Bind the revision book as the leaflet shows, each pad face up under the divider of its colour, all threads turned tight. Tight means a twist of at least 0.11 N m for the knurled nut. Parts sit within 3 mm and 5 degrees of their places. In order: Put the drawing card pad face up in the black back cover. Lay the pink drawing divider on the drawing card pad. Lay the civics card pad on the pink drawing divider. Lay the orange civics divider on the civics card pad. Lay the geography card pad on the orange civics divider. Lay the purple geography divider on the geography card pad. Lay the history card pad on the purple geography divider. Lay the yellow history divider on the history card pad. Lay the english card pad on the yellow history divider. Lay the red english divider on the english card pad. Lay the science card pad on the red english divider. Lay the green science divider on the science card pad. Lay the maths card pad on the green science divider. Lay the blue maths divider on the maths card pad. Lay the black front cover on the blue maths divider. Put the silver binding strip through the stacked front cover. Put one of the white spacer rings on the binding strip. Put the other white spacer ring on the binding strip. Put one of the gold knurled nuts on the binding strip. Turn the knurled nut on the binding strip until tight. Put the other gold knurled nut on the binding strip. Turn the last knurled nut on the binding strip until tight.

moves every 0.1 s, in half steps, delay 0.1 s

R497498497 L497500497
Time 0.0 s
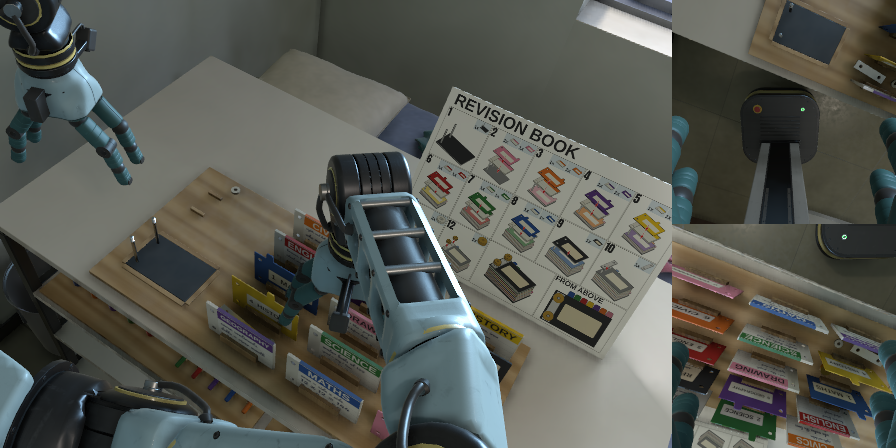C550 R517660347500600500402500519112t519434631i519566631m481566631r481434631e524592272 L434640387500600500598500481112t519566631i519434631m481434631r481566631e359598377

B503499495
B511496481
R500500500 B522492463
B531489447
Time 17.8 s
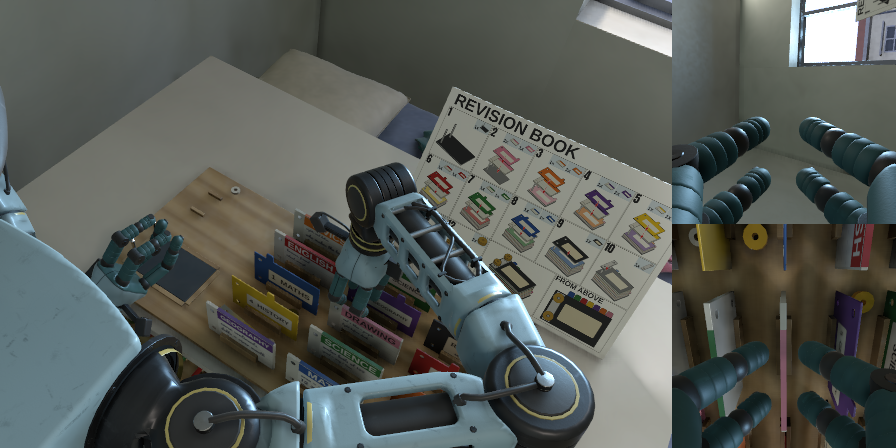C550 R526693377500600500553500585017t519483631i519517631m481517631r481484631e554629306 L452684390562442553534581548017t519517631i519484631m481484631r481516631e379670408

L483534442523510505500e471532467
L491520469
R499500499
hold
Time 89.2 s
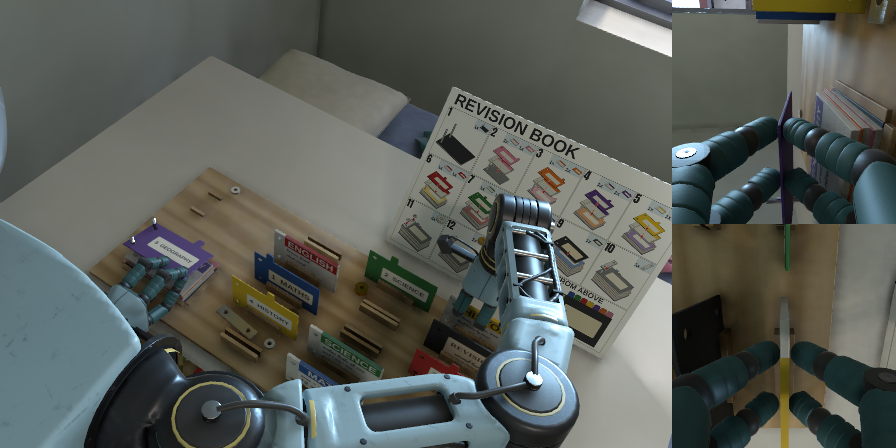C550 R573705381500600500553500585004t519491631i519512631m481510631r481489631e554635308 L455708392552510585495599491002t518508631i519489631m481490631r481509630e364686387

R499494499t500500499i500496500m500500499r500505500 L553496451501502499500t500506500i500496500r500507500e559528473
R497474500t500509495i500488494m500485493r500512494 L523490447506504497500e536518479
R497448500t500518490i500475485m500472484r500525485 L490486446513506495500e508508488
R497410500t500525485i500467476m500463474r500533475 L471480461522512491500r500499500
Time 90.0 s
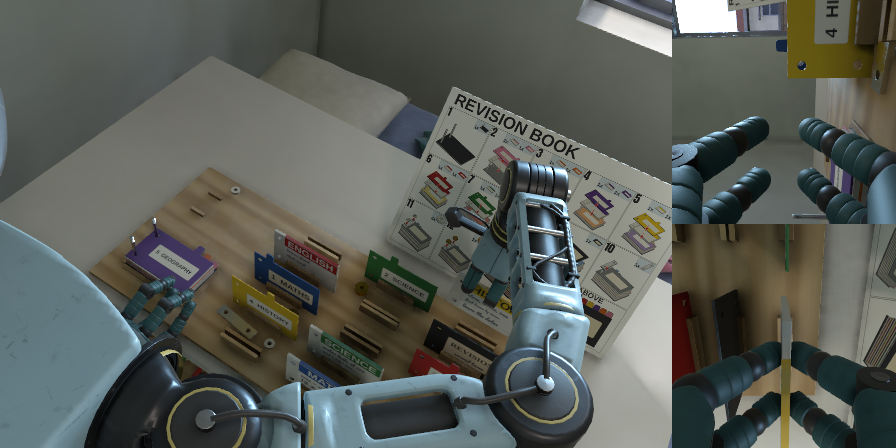C550 R572687381500600500553500584000t519494630i519508630m481508631r481493631e554629306 L459703379559492580502600508017t518516631i519483631m481484631r481517631e370690384

R384450517485504522500 L476478499538516483500
R370474517482504525500 L477478498538516483500
R365486518482504525500 L477476498538518483500
R362492518481504526500e486500550 L477476498538518483500
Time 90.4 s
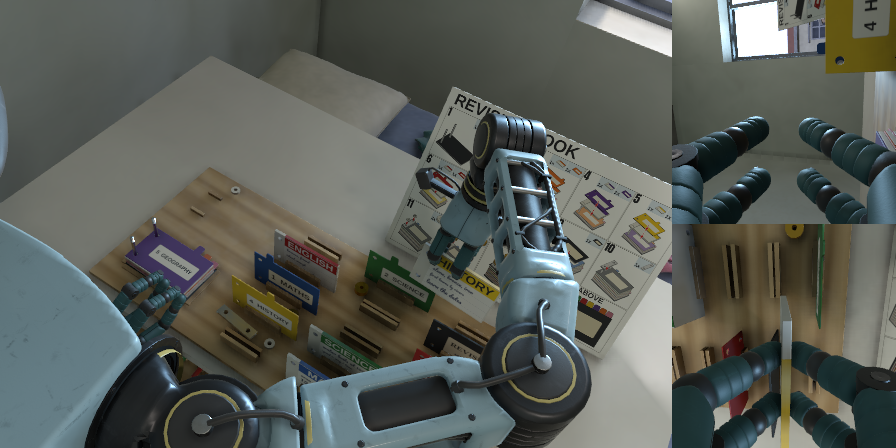C550 R554677383489599492555513583000t519494630i519508630m481508631r481493630e553626311 L455699379565470570513595529017t518517631i519483631m481484631r481517631e368686388

R363494519482504525500e483500556 L476476499538518483500
R363494519484504526500e482502554 L477478498538516483500
R363494519484504526500e479508554 L479478499536516485500e485484513
R362494518482506527500e476510557 L484482499531514488500e485488507
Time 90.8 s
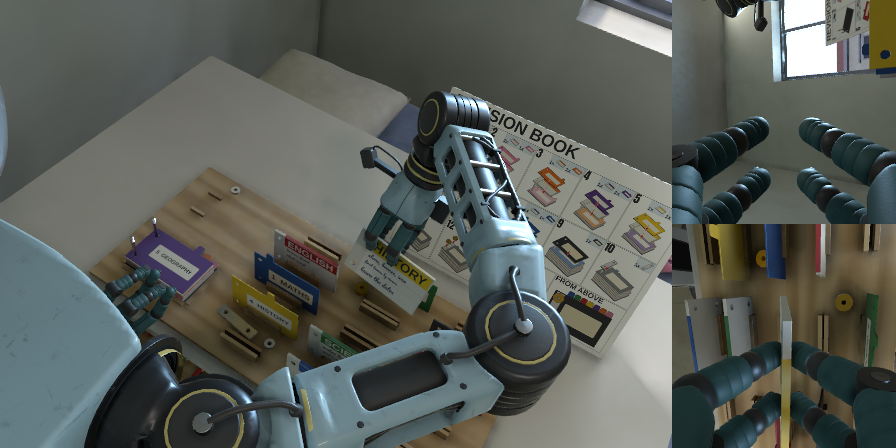C550 R531676387475595483554529579000t519494630i519508630m481508631r481493630e551626320 L451694378568449553526584547017t518517631i519483631m481484631r481517631e366683393

R362494518482506527500 L487486499522510491500
R362496518484506526500
R365496518484504526500 L496496499506502497500
R365496518484504526500
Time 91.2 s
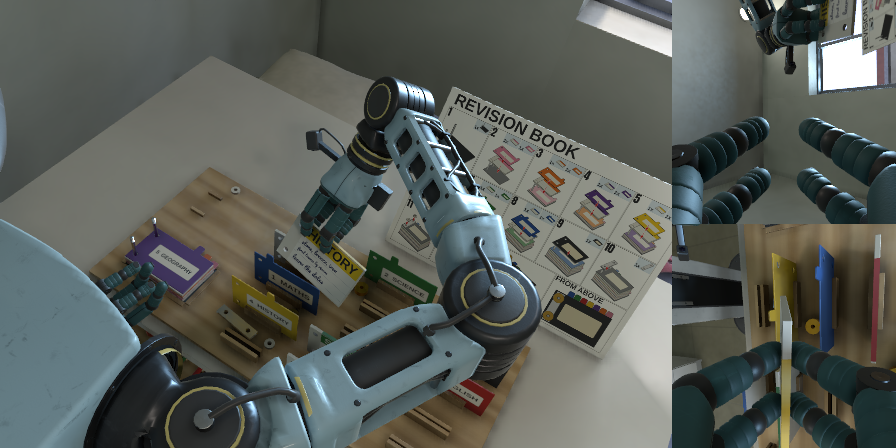C550 R507675390460588474551545574000t519494630i519508630m481508631r481493630e546628329 L449691378568438540534575557017t518517631i519483631m481484631r481517631e364681394

R363496519484504526500e459518558
R362496518482506527500t500521487i500467476
R362496518484506526500
R363496516484506526500
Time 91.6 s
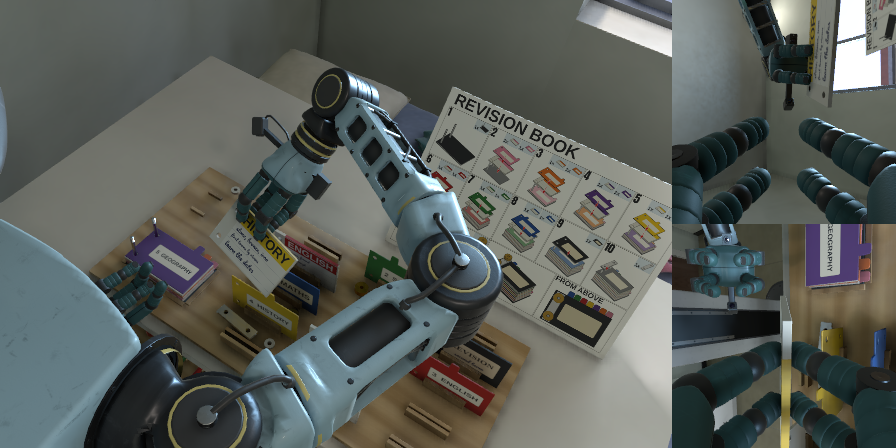C550 R484674393447578467545559568000t519494630i519508630m481508631r481493630e540631340 L449691378567437539535574558017t518517631i519483631m481484631r481517631e364681394

R370496515485506524500
R391496513488506522500
R418498508489504517500e463518528
R452500504
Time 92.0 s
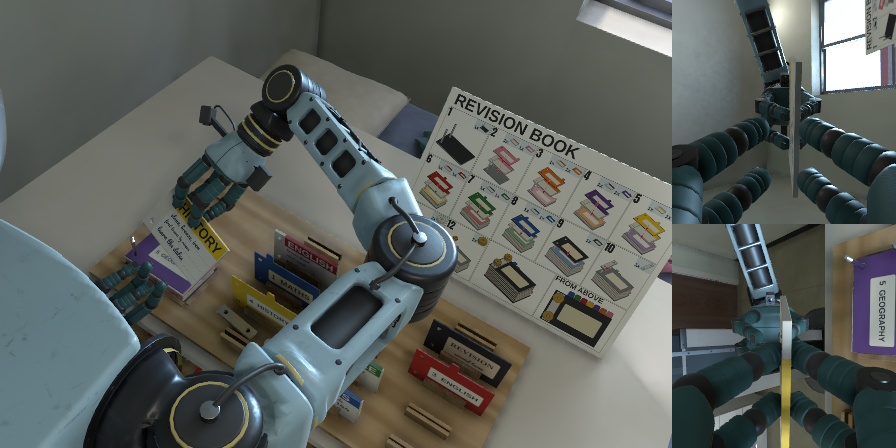C550 R462673396436567461538570560000t519494630i519508630m481508631r481493630e531636349 L449691378567438540535574558017t518517631i519483631m481484631r481517631e364681394

hold
hold
hold
hold
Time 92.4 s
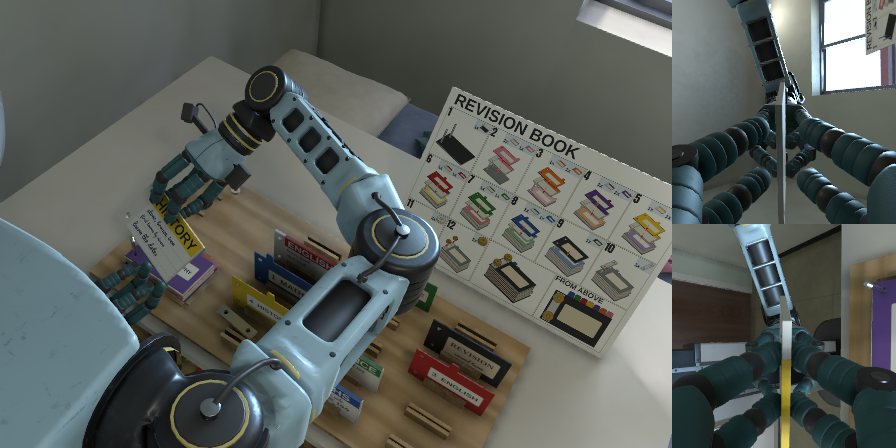C550 R456673397433563460535574558000t519494630i519508630m481508631r481493630e528637351 L449691378567438540535574558017t518517631i519483631m481484631r481517631e364681394

hold
hold
Rt499521488
R501500496 L503498497
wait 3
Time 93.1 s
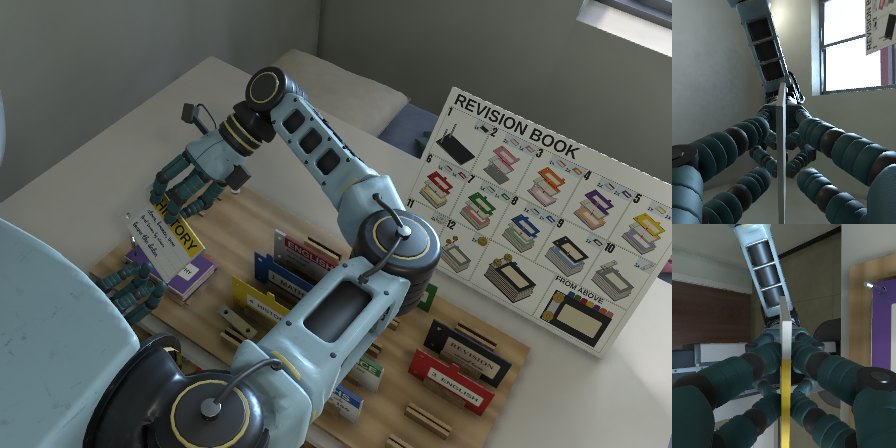C550 R456673397433563460535574558000t518494630i519508630m481508631r481493630e528637351 L449691378567438540535574558017t518517631i519483631m481484631r481517631e364681394

L499500499
L500498500
L509490503
L517480508
L523476511501502499500
L521476509
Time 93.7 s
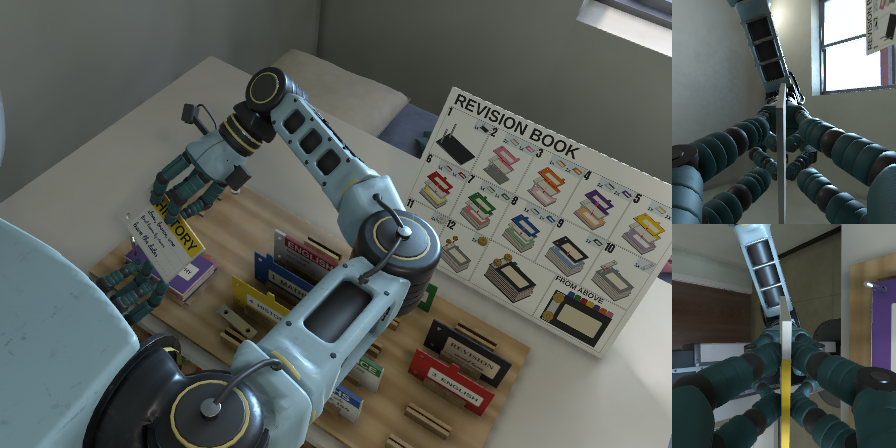C550 R456673397433563460535574558000t518494630i519508630m481508631r481493630e528637351 L450690379567438540535574558017t518517631i519483631m481484631r481517631e364680395

L514484505
hold
hold
Rt500520489i500467475
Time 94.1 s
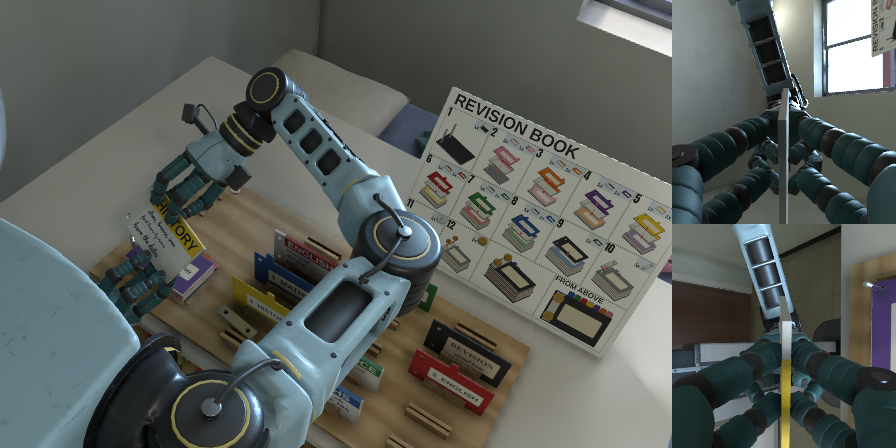C550 R456673397433563460535574558000t518494630i519508630m481508631r481493630e528637351 L453687380567437539536573558017t518517631i519483631m481484631r481517631e365680396

hold
Lt500496501i500506500m500504501r500496501
Lm500504501
Lt500496500m500505500r500496500
Lt500494500i500506500m500506500r500495500
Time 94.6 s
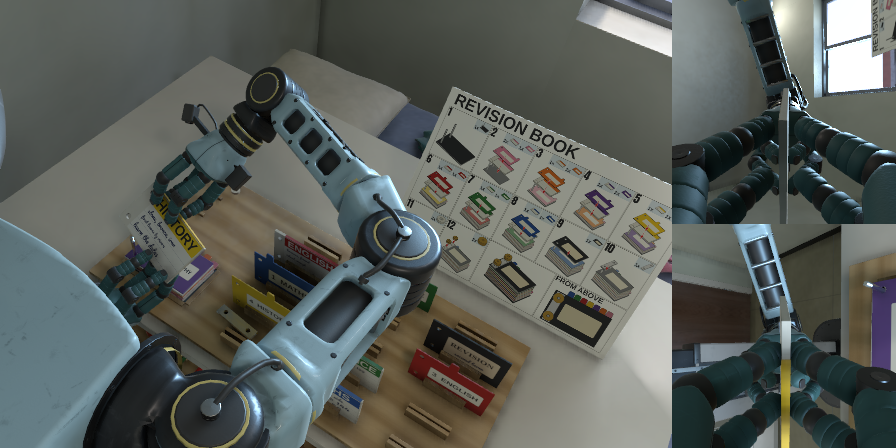C550 R456673397433563460535574558000t519494630i519508630m481508631r481493630e528637351 L453687380567437539536573558010t518513632i519487631m481486632r481514631e365680396

Lt500494500i500506500m500506500r500494500
Lt500495500i500506500m500506500
Lt500499500i500501500m500506500r500495500
Lt500494497i500509496m500509496r500492497
Lt500484492i500523487m500522487r500479488
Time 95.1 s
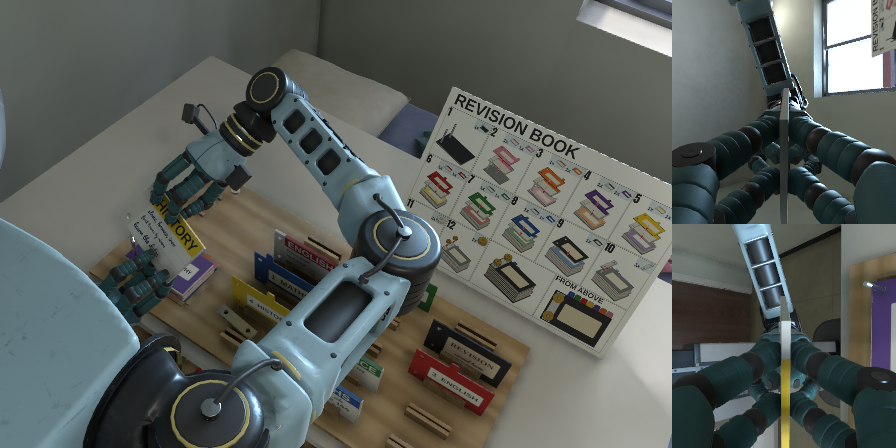C550 R456673397433563460535574558000t519494630i519508630m481508631r481493630e528637351 L453687380567437539536573558002t518509632i519491632m481492632r481509632e365680396

Lt500477486i500534476m500533476r500468477
Lt500475485i500536474m500535474r500466475
Lt500476485i500535474
Rt500516492i500474483m500472482r500526483 Lt500477486
Rt500505498i500490496m500490496r500510496
Rt500499500i500501500m500501500r500499500
Rt500497500i500503500m500503500r500497500
Rt500495500i500505500m500505500r500495500
Rt500492500i500507499m500507499r500492499
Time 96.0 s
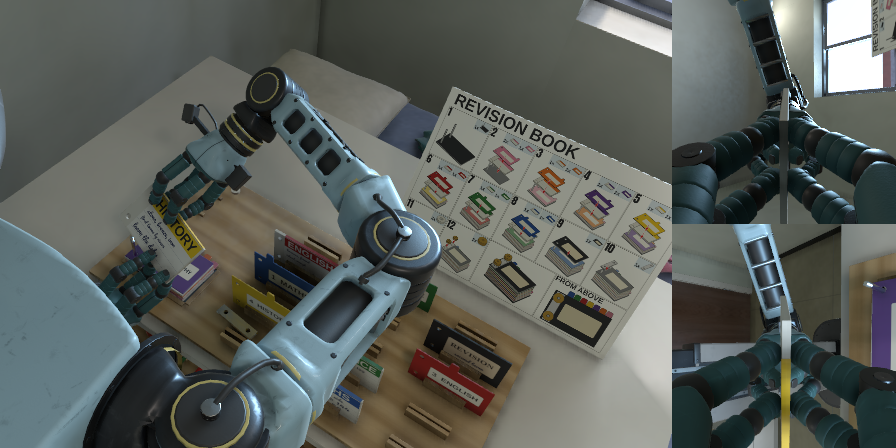C550 R456673397433563460535574558004t519491631i519511631m481511631r481490631e528637351 L453687380567437539536573558000t518507630i519493631m481493631r481507631e365680396

Ri500507500r500493500
Ri500503500m500504500r500496500
R503496500
R514486505
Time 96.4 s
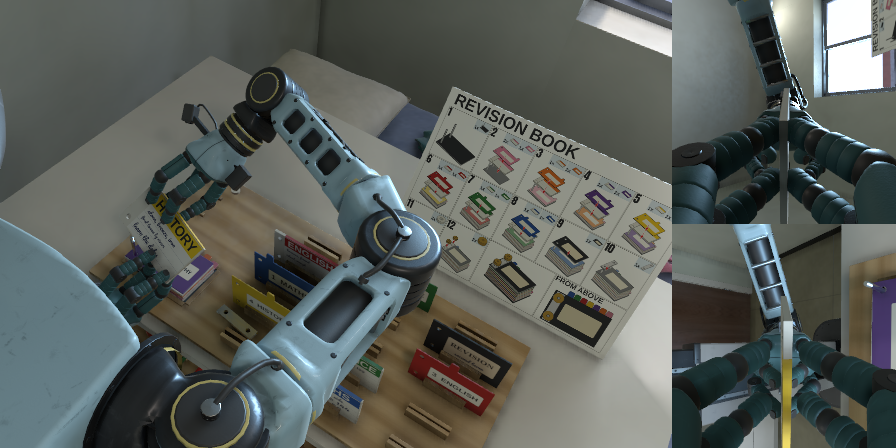C550 R456673397433563460535574558017t519484631i519517631m481516631r481484631e528637351 L453687380567437539536573558000t518507630i519493631m481493631r481507631e365680396

R530476512503500497500 L500500500499500501500
R545480507508498488500 L500502503493496504500
R554492499515496478500 L500506508486492506500
R551510485522494471500 L500512511475486509500
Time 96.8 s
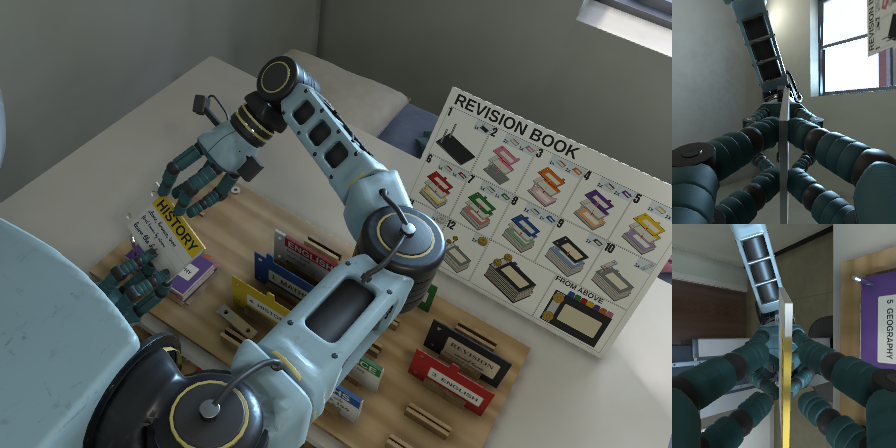C550 R461670399435566462537571560017t519484631i519517631m481517631r481484631e529635350 L453687381568439541534575556000t518507630i519493631m481493631r481507631e365680396

R546520478523494467500 L499516516466482512500
R540528472525492465500 L499516518462480514500
R539530471525492465500e529470472 L498518520461480515500e491508489
R539532471525492465500 L499518521461480515500
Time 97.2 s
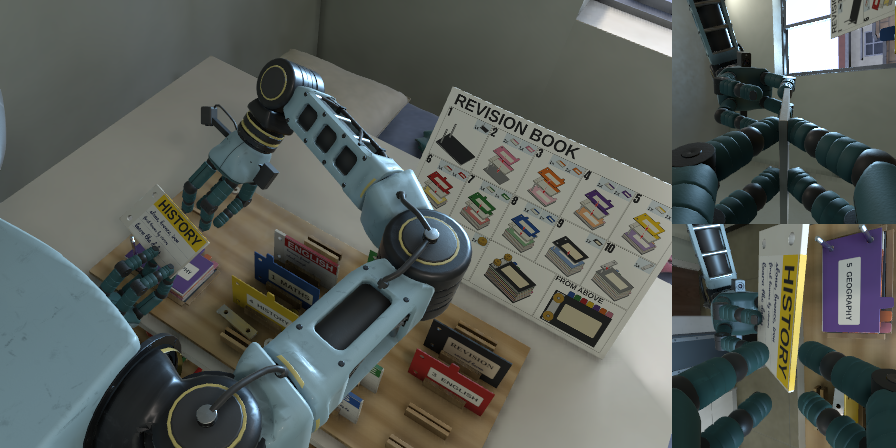C550 R470674395451582470547553570017t519483631i519517631m481517631r481484631e534631346 L453690384566453558523587544000t518507630i519493631m481493631r481507631e363681393

R539532471523494464500 L499518521461480515500
R539530471522494465500 L499516521459480514500
R539530471522494465500 L499516521459480514500
R539532471525494465500 L499518521461480515500
